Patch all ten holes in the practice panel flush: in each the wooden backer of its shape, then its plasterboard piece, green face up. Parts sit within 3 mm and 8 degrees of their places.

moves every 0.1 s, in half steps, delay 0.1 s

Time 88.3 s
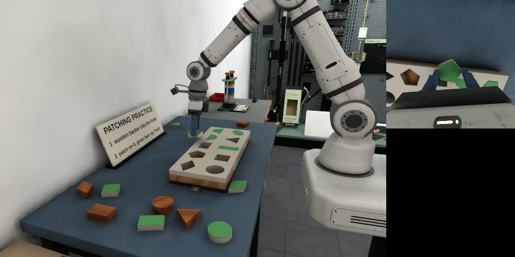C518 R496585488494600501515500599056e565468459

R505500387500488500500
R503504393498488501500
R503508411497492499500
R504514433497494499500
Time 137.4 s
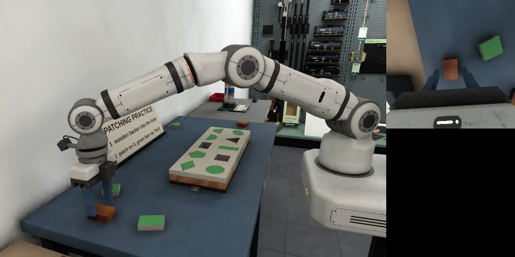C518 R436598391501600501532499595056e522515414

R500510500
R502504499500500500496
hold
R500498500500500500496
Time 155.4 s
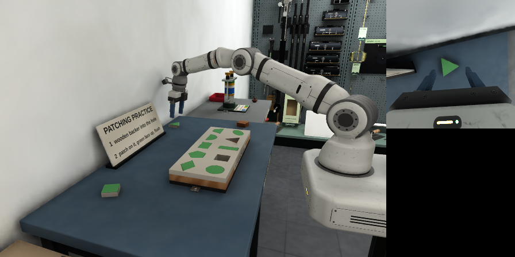C518 R473590574488599507548500588073e545519505

hold
R500524500
R500546500
R500556500
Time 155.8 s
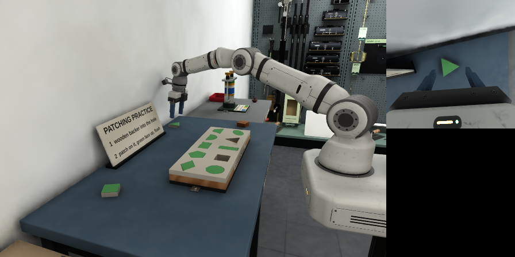C518 R473592574488599507547500588073e545520505

R500544500500500500496
R502528499
R502512499
R500502500500500500496
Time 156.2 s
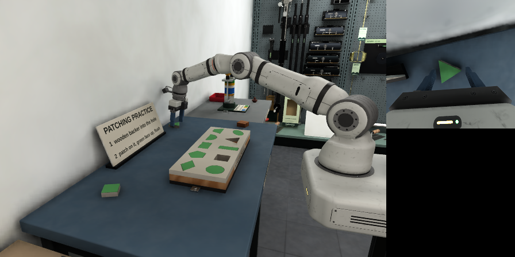C518 R473602574488599506547500588069e544523506

hold
R500500500500500500496
hold
R500498500500500500496
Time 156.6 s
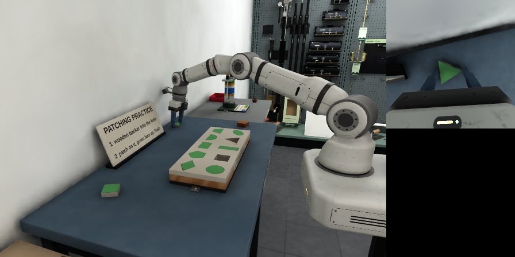C518 R473602574489599506547500588061e544524506

hold
R500500500500500500496
hold
R502500499500500500496
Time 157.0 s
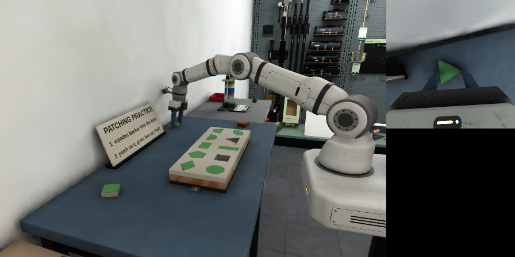C518 R473602574489599506547500588054e544524506

hold
R500500500500500500496
hold
R500496500
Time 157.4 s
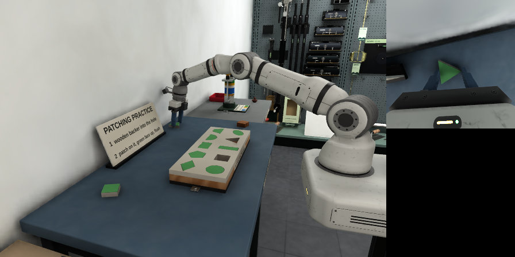C518 R473602574489599506547500588053e544524506

R502480499
R504460495
R515440481500502500500
R528432463500504500500
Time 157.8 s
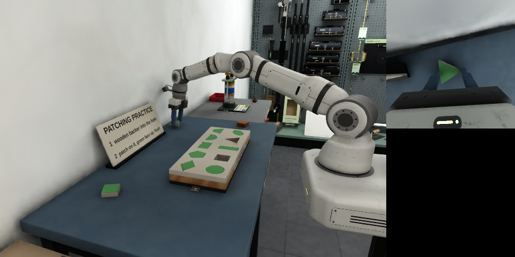C518 R473598574488599506547500588053e544521505

R544438441500508500500
R556456426500510500500
R563474418500512500500
R566486414497512499500
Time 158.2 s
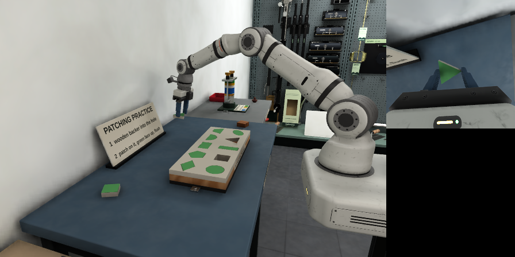C518 R482586563488599507552500585053e551499497

R567496412497512499500
R565500412499512498500
R565500412499512498500
R568500413499512498500
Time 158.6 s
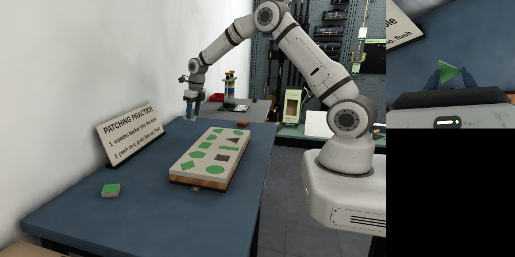C518 R495585545489599508559500581053e561481485

R568500413499510498500
R565500412498510501500
R565500412498512501500
R566500414499512498500
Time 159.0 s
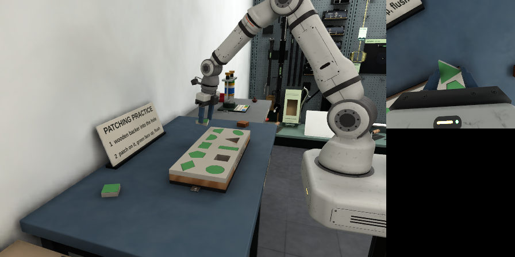C518 R509585526490599509566500576053e571470473

R566498414499512498500
R565500412499512498500
R565500412497512499500
R562502416500512500500
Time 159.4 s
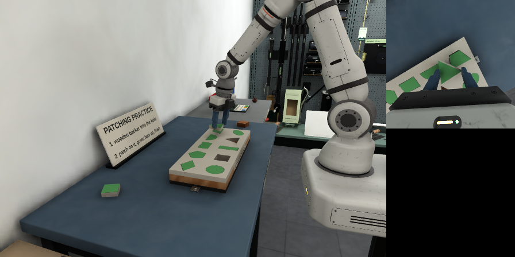C518 R523585508491599510572500569053e581462461

R553508432500510500500
R539514449
R521518471497504499500
R508516489
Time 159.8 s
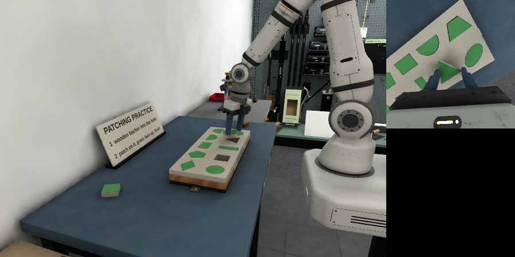C518 R534586493491599511577500564053e589458453

R502510499
hold
R500500500
R500500500
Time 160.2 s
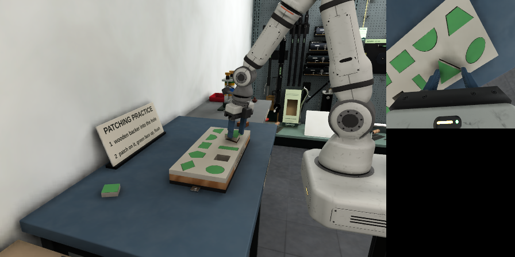C518 R535589492492599510577500563053e588458453

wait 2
R500500500
R500502500
R498506501
R498508501
R500508500
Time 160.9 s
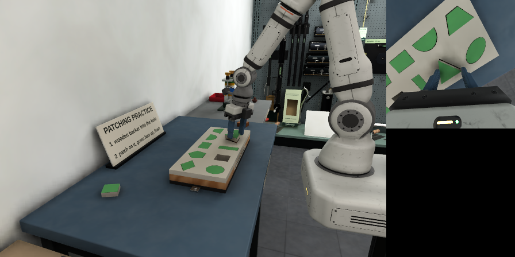C518 R535589492492599510577500563053e588458454

R502508499
R502508499
R500508500
R500506500
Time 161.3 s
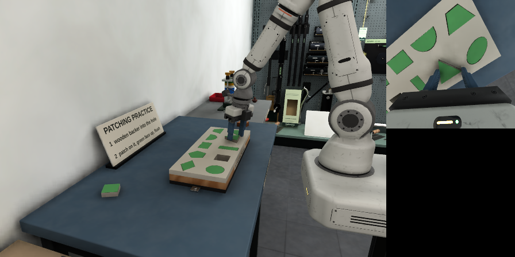C518 R535591492492599510577500563053e586459455

R500504500
hold
hold
hold
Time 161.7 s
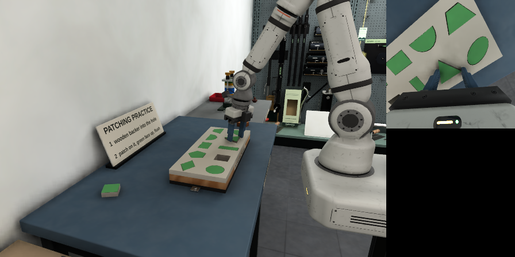C518 R535592492492599510577500563053e586459455

R500498500500500500510
R500498500500500500507
hold
hold
R502492504500500500511
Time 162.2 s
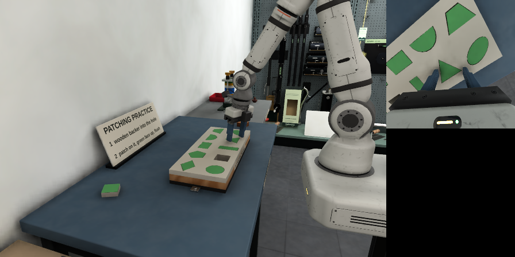C518 R535592492492599510577500563060e586459455

R504476512
R509468531499498498500
R516470557499496498500
R522480581496494497500
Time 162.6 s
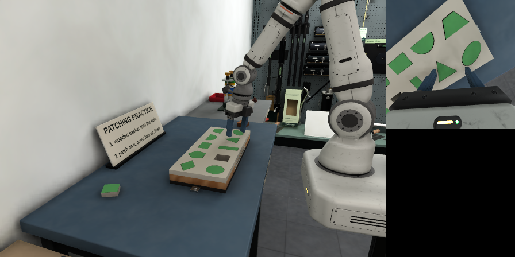C518 R537587496492599510577500564071e589458455

R526492594496492497500
R529498600498492496500
R529500600498492496500
R529500600497494495500
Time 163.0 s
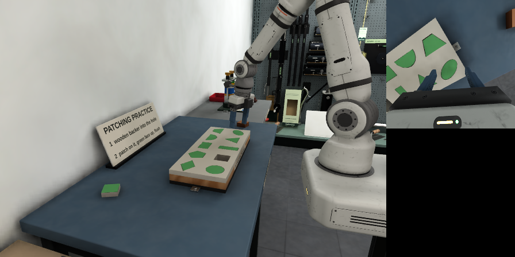C518 R542585516493600507573500568071e589460462

R529500600497494495500
R527500601498492496500
R529500600498492496500
R529500600497492495500
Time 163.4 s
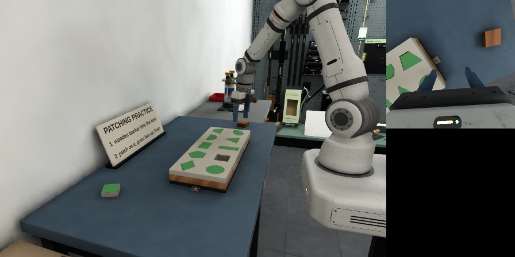C518 R548585537496600503569500572071e587464475

R528502598497492495500
R526502599498494496500
R528504598498494496500
R525508588498494496500
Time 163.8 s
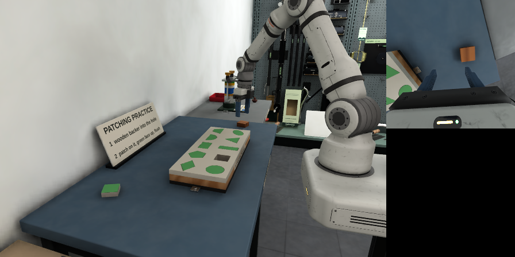C518 R554586557499600501566500576071e587471488

R520518569498494496500
R513520543
R506518520
R501512506
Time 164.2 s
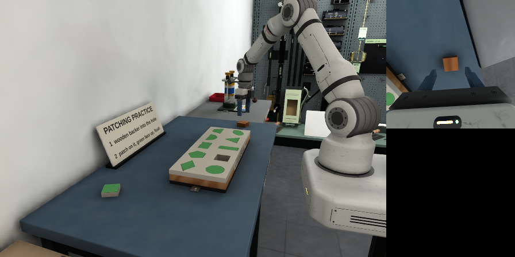C518 R557589570500600499563501578071e586479499

R500508500
hold
hold
hold
hold
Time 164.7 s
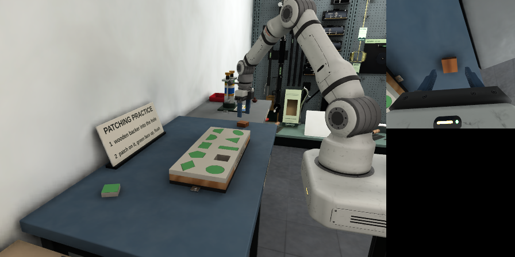C518 R557591570500600499563500578071e586480500

R499520498500496500496
R498542496
R498550496500496500496
R499540498500498500496
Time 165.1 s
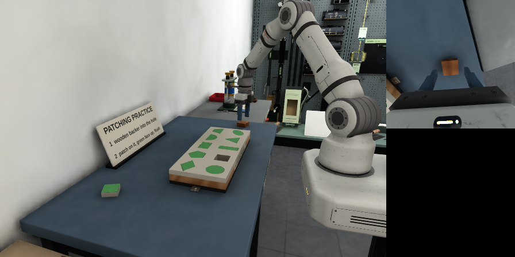C518 R557596570501600499562500579066e585481501

R500522500
R500510500500500500496
hold
R500500500500500500496
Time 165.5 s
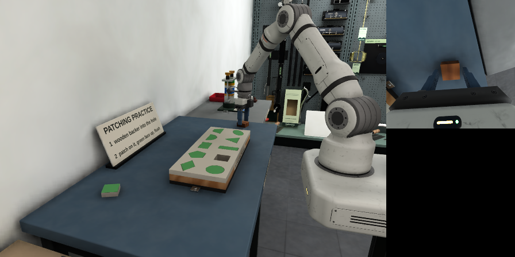C518 R557601570501600499561500579059e584483504

hold
R500500500500500500496
hold
R500500500500500500496
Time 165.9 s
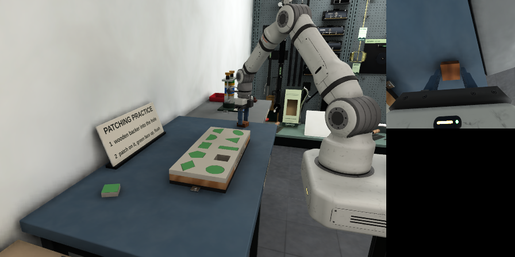C518 R557601570501600499561500579051e584483504

R500500500500500500511
hold
hold
hold
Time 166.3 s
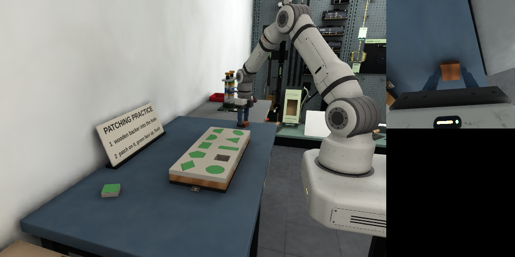C518 R557601570501600499561500579059e584484504

R500498500
R500486500
R500470500
R500456500
